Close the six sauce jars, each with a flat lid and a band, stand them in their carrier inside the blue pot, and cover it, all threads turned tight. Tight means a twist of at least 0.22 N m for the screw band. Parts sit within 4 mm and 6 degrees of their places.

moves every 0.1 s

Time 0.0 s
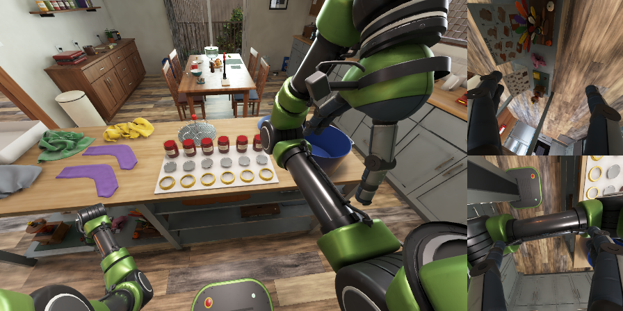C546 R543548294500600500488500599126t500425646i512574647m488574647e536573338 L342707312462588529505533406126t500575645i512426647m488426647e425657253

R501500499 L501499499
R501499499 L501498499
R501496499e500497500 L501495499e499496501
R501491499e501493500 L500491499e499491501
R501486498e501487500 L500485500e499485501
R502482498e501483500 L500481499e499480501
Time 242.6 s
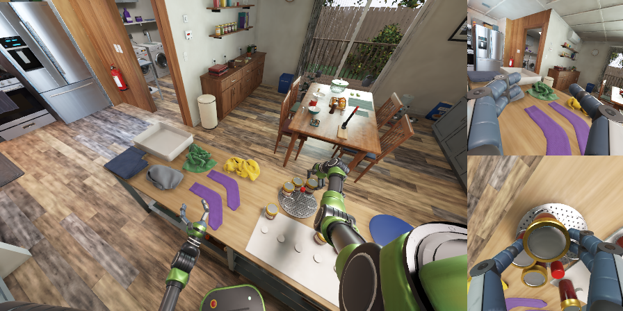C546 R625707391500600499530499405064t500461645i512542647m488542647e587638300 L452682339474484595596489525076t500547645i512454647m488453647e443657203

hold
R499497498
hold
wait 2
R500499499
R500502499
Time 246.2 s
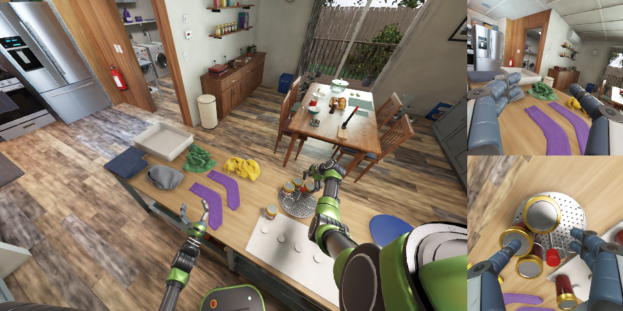C546 R618706387500600500533499406077t500452645i512547647m488547647e580645293 L452682339474483595596489525076t500547645i512454647m488453647e443657203

R430498461500493500500
R428499460499493500500
R429500461499493500500
R429500461499493501500
R430500461500493501500
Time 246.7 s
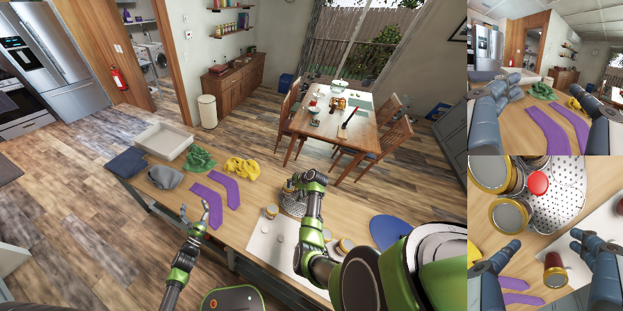C546 R587705371501600499543499410077t500452645i512547647m488547647e565657274 L452682339474483595596489525076t500547645i512454647m488453647e443657204

R431500461500493501500
R434500463500494500500
R439502466500494500500
R452506473500495500500
R466511481499496501500
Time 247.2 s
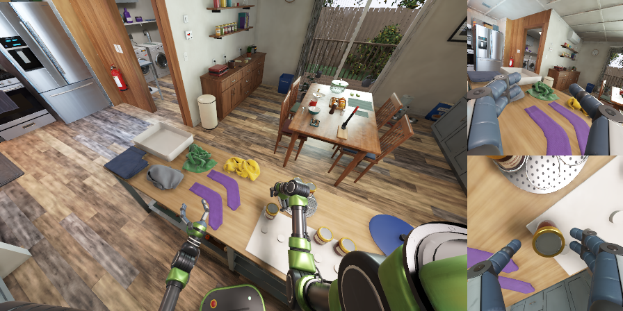C546 R561706356501600500551499414077t500452645i512547647m488547647e557661257 L452682340474483595596489525076t500547645i512454647m488453647e443657204

R481511489
R492508495
R498504498
hold
hold
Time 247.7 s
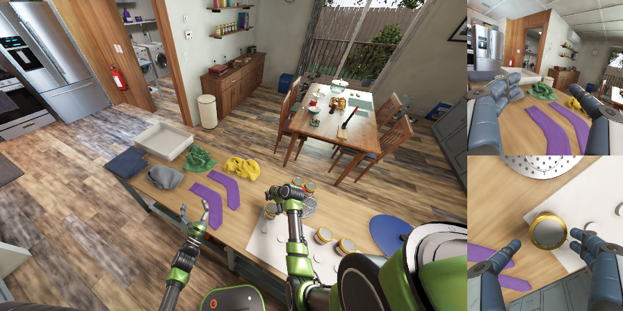C546 R556709354501600499552499415077t500452645i512547647m488547647e556662254 L452682340474484595596489525076t500547645i512454647m488453647e443657204

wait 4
R501499499
hold
R501499499
hold
hold
R501507499501499500500t500499500i500501500m500501500
R502515498
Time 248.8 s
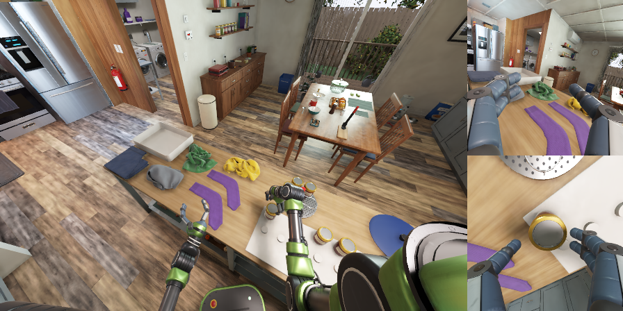C546 R557709354501600499553499415077t500452645i512547647m488547647e556662254 L452682340474484595596489525076t500547645i512454647m488453647e443657204

R503521498
R503521498t500499500
R502515498500499500500
hold
hold
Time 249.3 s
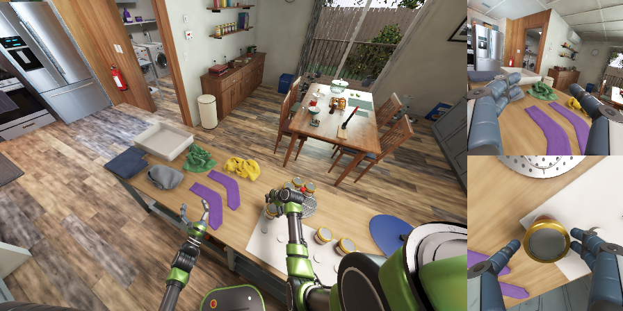C546 R558717353501600499554499416079t500451645i512547647m488548647e556662253 L452682340474484595596489525076t500547645i512454647m488453647e443657204

hold
hold
R498500498
R498500497500501500500
hold
R499499498
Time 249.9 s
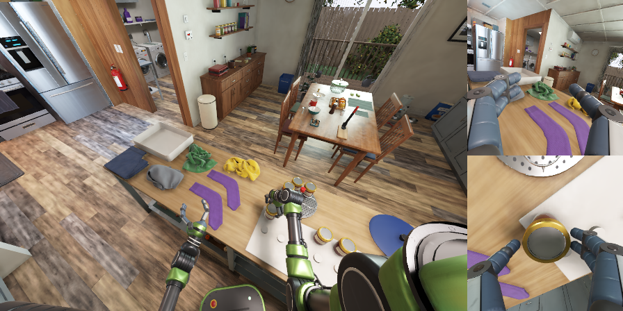C546 R557717353501600499553499415079t500451645i512547647m488548647e556662253 L452682340474484595596489525076t500547645i512454647m488453647e443657204

hold
hold
Rt500506500i500495500m500495500
hold
Rt500506500
Rt500505500i500495500m500495500
